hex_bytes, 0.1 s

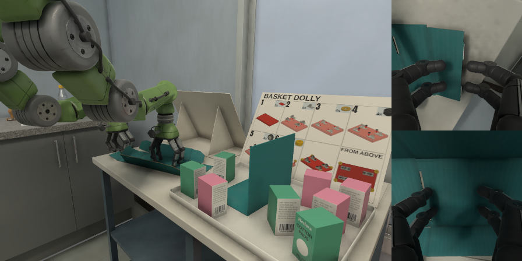R -112 303 807, 0 100 1, -87 0 49, 68, tips 18 -44 146, 18 40 147, -18 44 146, -18 -42 147. L -329 309 933, 12 99 -7, -86 14 49, 27, tips 18 21 130, 18 -23 130, -18 -23 130, -18 20 130. Base. Camera 320, 0 23 97, 100 1 0

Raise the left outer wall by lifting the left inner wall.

8008008008008008005F88008008008008167F38008008008008008008097A681480D8097FFC3E80080080080080080080080080080080E803800800800
